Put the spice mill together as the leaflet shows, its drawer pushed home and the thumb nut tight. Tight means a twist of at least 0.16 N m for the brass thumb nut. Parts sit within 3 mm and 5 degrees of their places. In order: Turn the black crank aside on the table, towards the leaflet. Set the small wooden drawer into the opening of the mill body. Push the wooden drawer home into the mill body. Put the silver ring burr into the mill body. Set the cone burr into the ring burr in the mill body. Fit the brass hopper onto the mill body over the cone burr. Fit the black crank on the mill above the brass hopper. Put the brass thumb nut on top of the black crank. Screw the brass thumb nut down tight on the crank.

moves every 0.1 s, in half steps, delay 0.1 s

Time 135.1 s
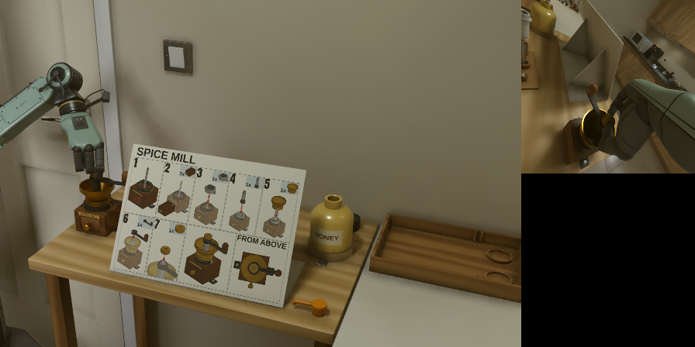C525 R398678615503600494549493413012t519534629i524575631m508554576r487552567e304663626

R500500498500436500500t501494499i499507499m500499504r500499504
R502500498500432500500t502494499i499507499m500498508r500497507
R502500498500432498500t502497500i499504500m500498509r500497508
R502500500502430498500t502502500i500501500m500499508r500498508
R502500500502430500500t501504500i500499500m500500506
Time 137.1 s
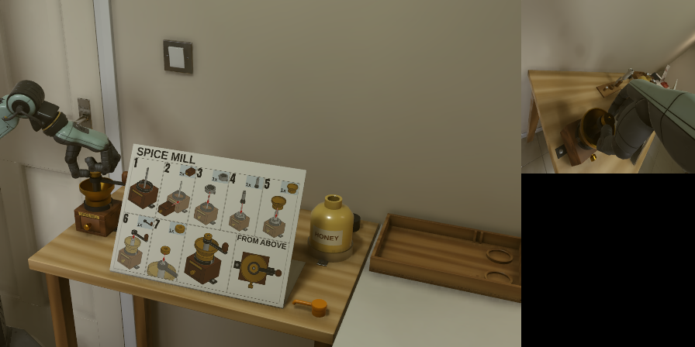C525 R399677615507600501597493523012t522533629i523577631m508552589r487549580e294666616

Rt501508497i501492496m500500497r500500497
R498500498500504500500t502512496i502491495m500500496r500500496
R498500498500518500500t501508497i501493497
R498500500500534500500t501509498i501492497m500500496r500500497
R498498500500540500500i501491497m500500496r500500497
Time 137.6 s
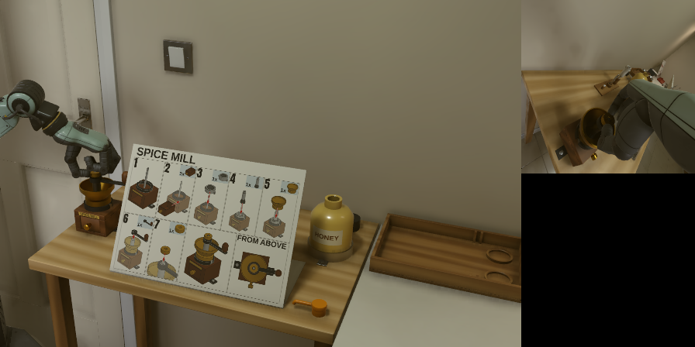C525 R399678615507600501599493514010t521535628i524576630m508552586r487549576e293666616

R498498500500542500500t503510497i502490496m500500496r500500497
R500500502500542498500t503512495i502488495m500500496r500501497
R498500502500542498500t504514494i502487494m500500496r500501497
R498500502500542500500t505515493i503486493r500501497
R500500502500544500500t506515494m500501497r500501497
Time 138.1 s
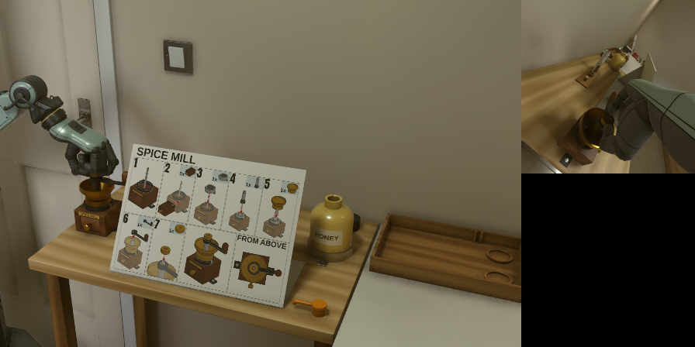C525 R398678614507600499597493475008t519536628i524575630m508552579r487550571e290667619

R500500502498544500500r500501497
R500500502498542500500m500501498r500501498
R500500502500542502500
R500500502500540502500
R500500500500526500500
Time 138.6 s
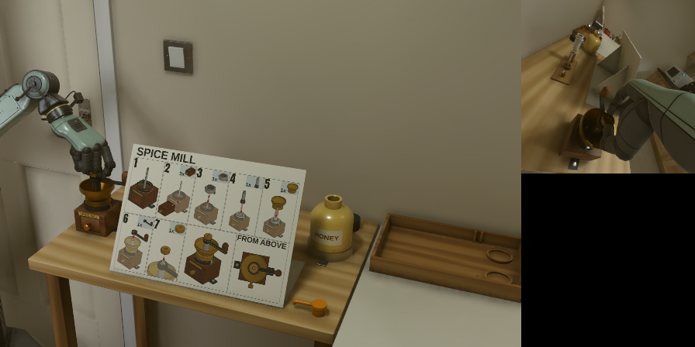C525 R398677615506600496580493440009t518536628i526575630m508554576r487551568e293666621

hold
R500500500500504502500t508515493r500501499
hold
hold
R500500500500500500500t507512495i501489495
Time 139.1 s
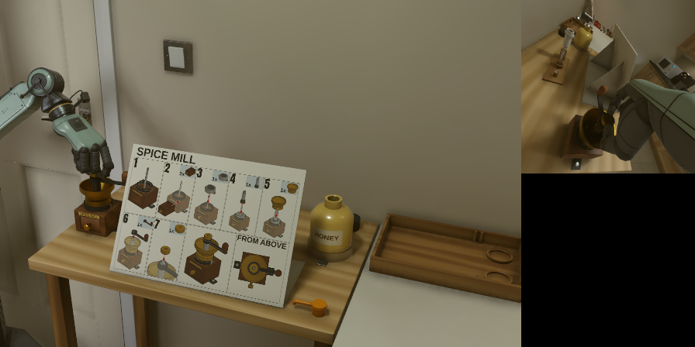C525 R398678615506600495575493434009t518536628i526575630m508554576r487552567e296666622

R500500500500496500500t502504499i500496499
R502500500500482502500t500499500i499500500
R502500500500464502500i500501500
R502502498500446500500t500499500
R502502498500434500500t500499499i500501499
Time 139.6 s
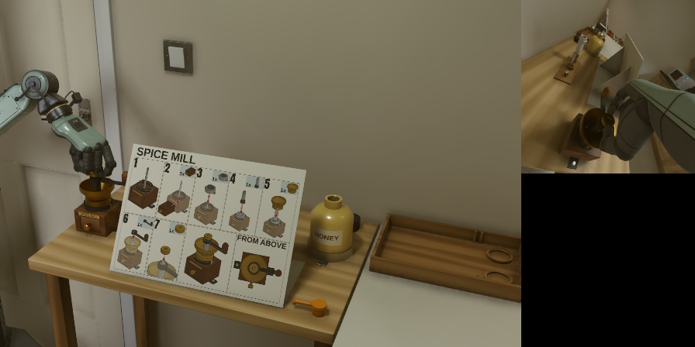C525 R398677615506600496587493451011t518535629i526576631m508554576r487552567e293666621

R504500498502430500500t500497500i500503499
R504500500502428500500t499495500i500504499
R504500500500434498500
R502500500500444498500t501499500i499502500m500499504r500498504
R500500500502464500500t503501500i498501501m500499508r500498506
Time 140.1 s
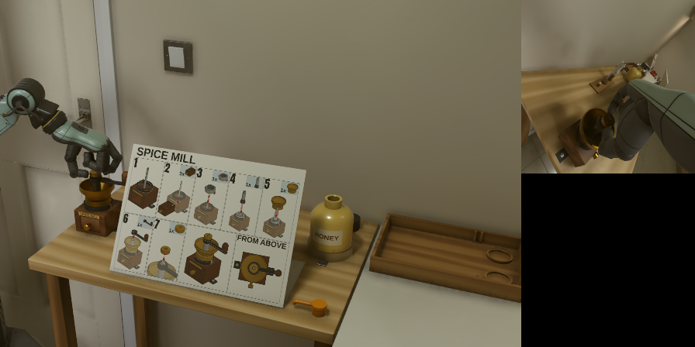C525 R399678615507600500599493513018t518530629i526581630m508554576r487552567e292666617

Rm500498509r500499508
Rt502501500i498500500m500500507r500499507
Rt502500500i499500500m500500506r500499506
R500500500500500500500r500499504
hold
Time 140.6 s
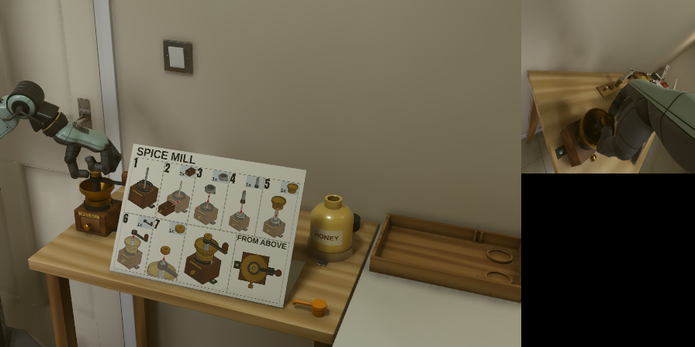C525 R399678615507600502597493523017t522531629i523581630m508552588r487549578e294666616

Rt500503500i500497500r500500502
Rt500505500i500495500
Ri500495500
Rt500502500i500495500
Rt500497500i500495500
Rt501502498i501496498r500500499
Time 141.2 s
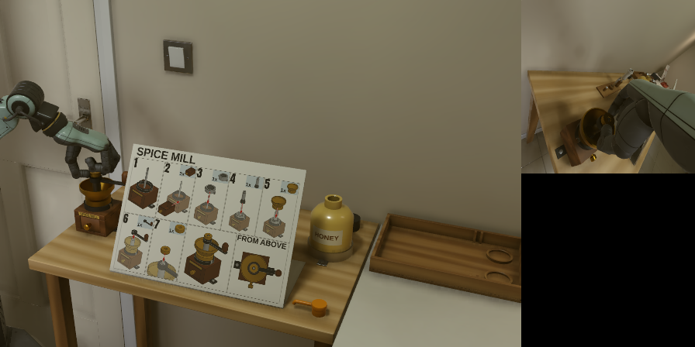C525 R399678615507600502597493523011t522534629i523576631m508552589r487549580e294666615

Rt501510496i502491495m500500497r500500496
Rt502517493i503486492m500500496
R498498500500506500500r500500496
R498498500500524500500t502516494i503484493m500500496r500500497
R498498500500538500500m500500496r500500497
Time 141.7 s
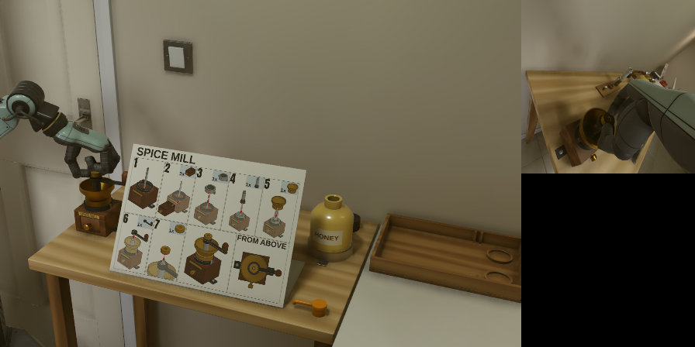C525 R399678615507600501598493519009t522536628i524575630m508552585r487549576e294666616

R498498500500542500500m500500496r500500497
R498500500500542500500i501484492m500500496r500501497
R498500498500542500500
R498500498498542500500t507515493m500500496r500501497
R498498504500542500500
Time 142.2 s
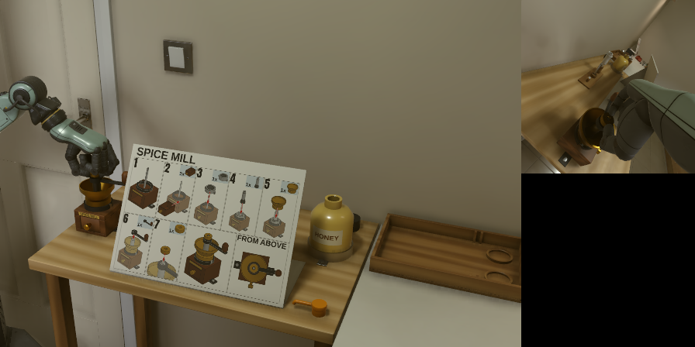C525 R398678614507600499598493480007t519537628i524573630m508552579r487550571e290667618

R499498506500542500500m500501497r500501497
R499498506498542500500
R499498508498542500500
R501498508500544500500
R501498508500536500500t510514494i503486493m500501500r500501499
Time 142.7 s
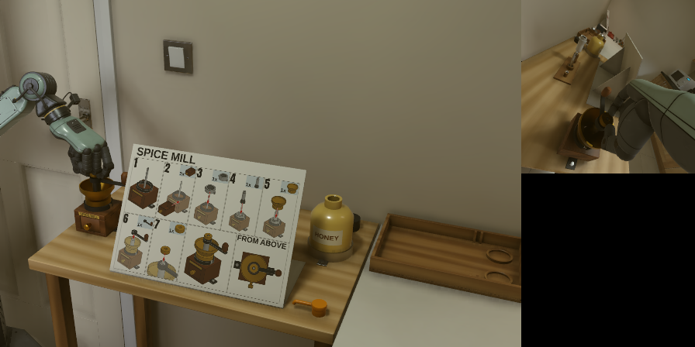C525 R398678614506600496583493444006t516538627i524573630m508553576r487551568e292666621

R503498508498520502500
hold
R507498511
hold
R502500504500500500500
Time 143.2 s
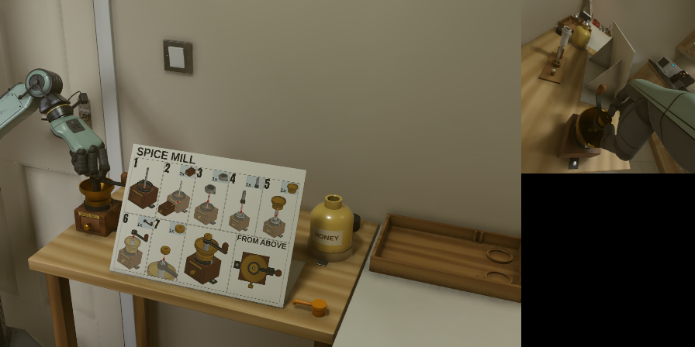C525 R397678613505600495574493433005t518539627i525571630m508554576r487552567e295666622

hold
Rt508516493i502486493
hold
R507500509t505511496i501490496
R510498513t502503499i501498499
R512498517500496502500t500499500i501501500
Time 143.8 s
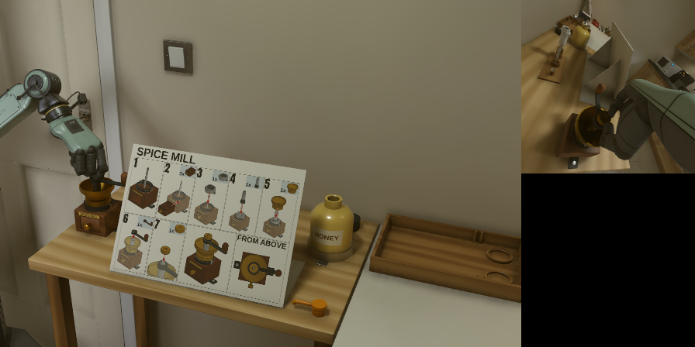C525 R396678612506600496574493433003t520540627i524570629m508554576r487552567e294666622

Rt501499499
R510494515t502499499i501500499
R506474517t502499500i500499499
R506452517500496498500t503496499i500501498
R504438514503490494500t503492500i499505498m500499504r500498504
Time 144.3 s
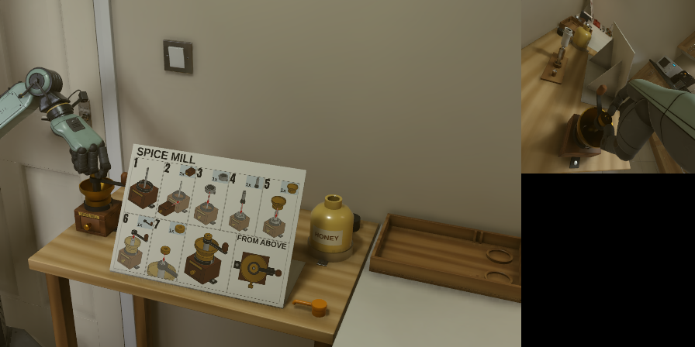C525 R397676614506600496575493434009t519537628i525575631m508554576r487552567e296666622

R500440498507488491500t502490501i498511500m500498508r500498506
R505448473515494492500i498510501m500498509r500499506
R511462458519500494500i499506501m500500508r500499507
R509480457518504498500m500500506r500499506
R504496463512506503500r500499505
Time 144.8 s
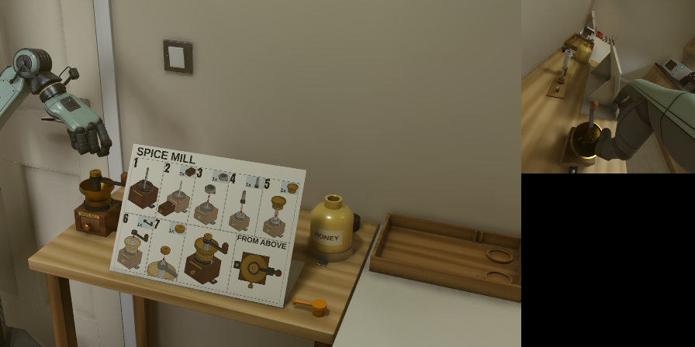C525 R399661612513599506578494437023t522526629i523585630m508552585r487550574e302664620

R499502476508506503500t501500500r500499503
R498504484504506502500
R497504492
hold
R500500502
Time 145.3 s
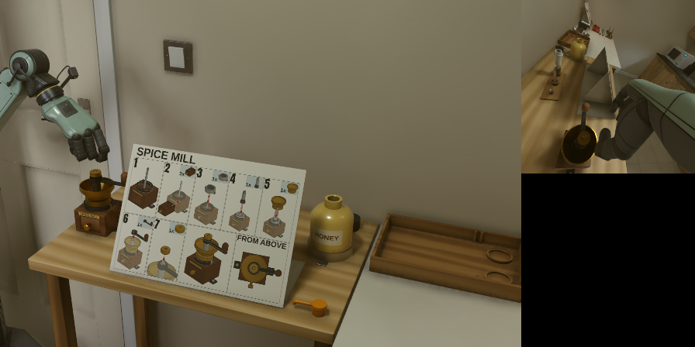C525 R399661606512598513575500434023t522526629i523585630m508552589r487548580e304664618

hold
hold
R502500500
R516496502498510498500t500501500i500499500
R535494504496522496500t500505499i500495499m500500499r500500498
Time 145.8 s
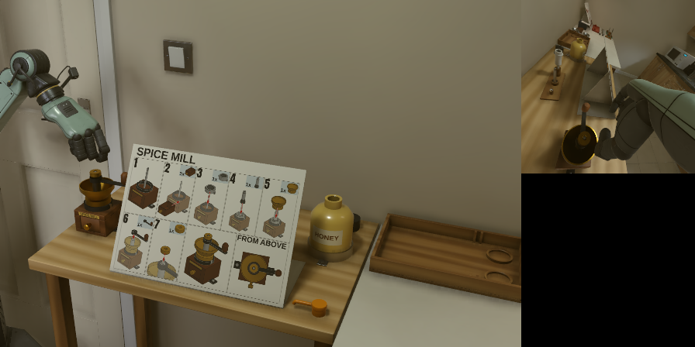C525 R400661606512598513574500433023t522526629i523585630m508552589r487548580e304664618

R545508507492528499500t500501500i500499500m500500501r500501500
R547526509488530501500t500505499i500496499m500500499r500500499
R540536512489530505500t500499501i500502501m500500501r500500501
R530540515491530511500
R530530513494530515500
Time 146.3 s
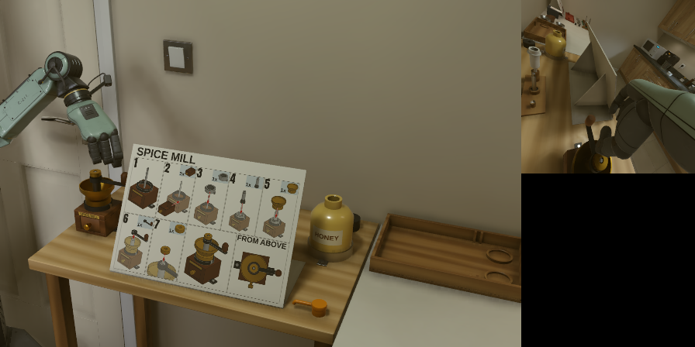C525 R411667608512599501553495416018t523530628i523583630m508552589r487548579e313661622

R533520510496530515500t500499500
R527518507499524510500
R517522504501516506500
R506526501
R502526500
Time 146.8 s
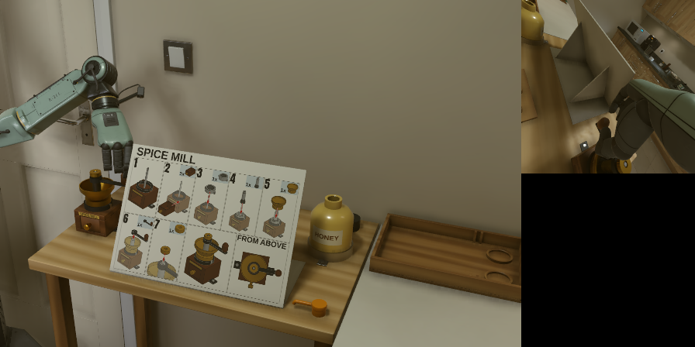C525 R417674610501600498534497406020t522529629i523584631m508552590r487548579e325654627

R500522500500500500500
R500516500
R500510500
hold
hold
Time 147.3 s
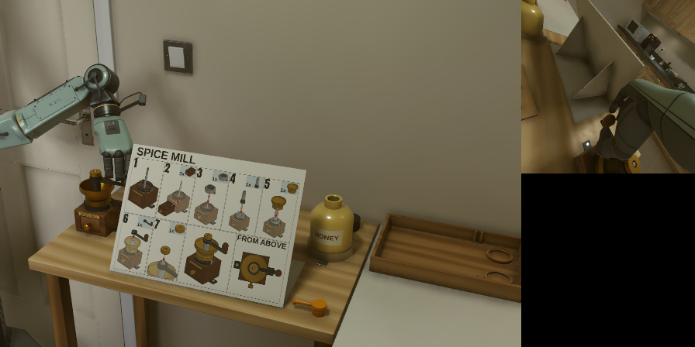C525 R418678610501600497534497406020t522528629i523584631m508552590r487548579e324655626

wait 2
Rt500502500i500498500
Rt500505500i500495500
hold
Ri501495500
Ri501495500
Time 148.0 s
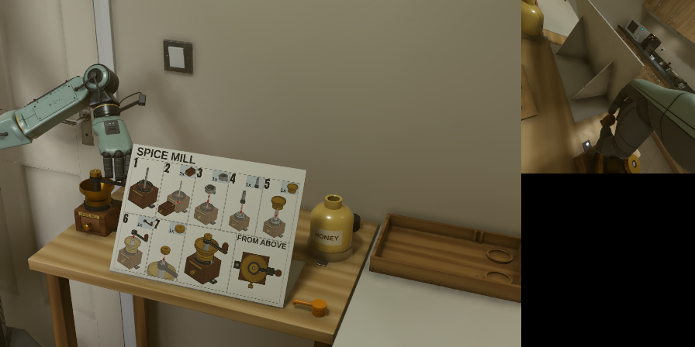C525 R417678610501600498534497406015t522532629i523580631m508552590r487548579e324655626

Rt500501500i501495500
Rt500502500i501495500
Rt500503500i500495500
R498498496500506500500t500504500i500495500
R497498492500512500500t500500499i500499499
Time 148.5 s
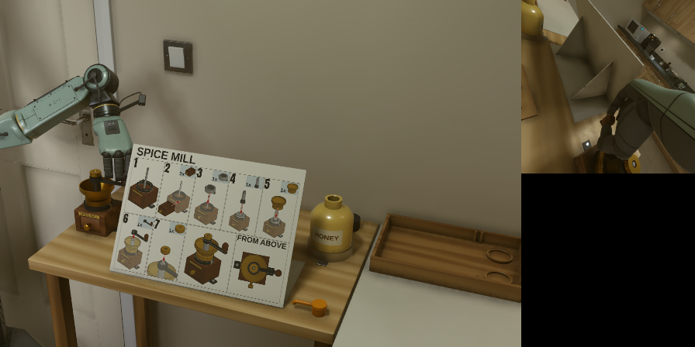C525 R417678610501600498534497406009t522535629i524573631m508552590r487548579e324655626

R497500492500512500500t500503498i501496497m500500498r500500498
R497500494500508500500t500506497i501494496m500499496r500500496
R498498496500504500500
Rt500507497i501493497m500500496r500500496
Rm500500496r500500497
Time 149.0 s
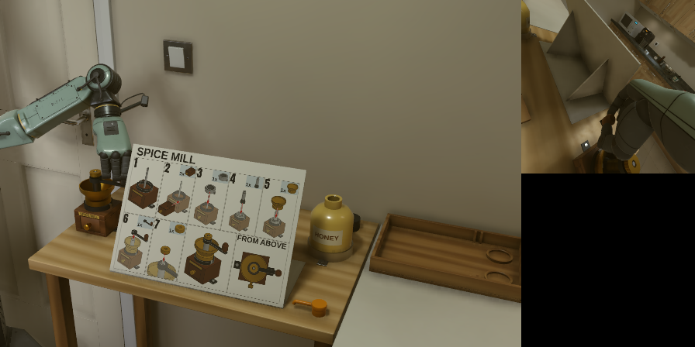C525 R417678608501600498526497404006t522536628i524572630m508551586r487548576e325654626

Rm500500496r500500497
Ri501492497m500500496r500501497
hold
Rm500500496r500501497
hold
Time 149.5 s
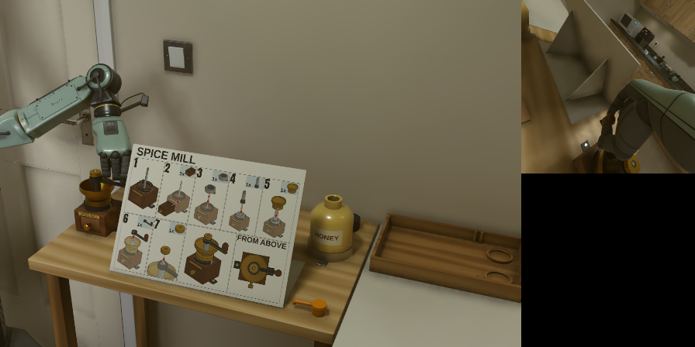C525 R417678608501600498526497404006t522537628i524572630m508552580r487549571e325654626

R498498500m500501497r500501497
hold
hold
Rt500506498m500502499r500501499
Rt500503499i501496499m500501500
Rt500500499i500499500m500499500r500500501
